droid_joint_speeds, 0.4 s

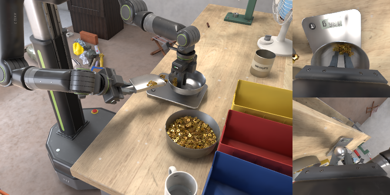R joints -2 22 104 73 -77 -31, 435 -189 103, 27 78 -57, -66 58 48, 17. L joints 40 -17 53 -10 -93 6, 571 9 38, -2 0 -100, 23 97 0, 18. Torso joints 810. Camera 796 -787 644, -34 69 -64, 90 44 0

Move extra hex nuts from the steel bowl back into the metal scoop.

[0.00, 0.00, 0.00, 0.00, 0.00, 0.00, 1.00, -0.01, 0.00, 0.02, -0.01, 0.00, 0.00, 0.93, 0.000]
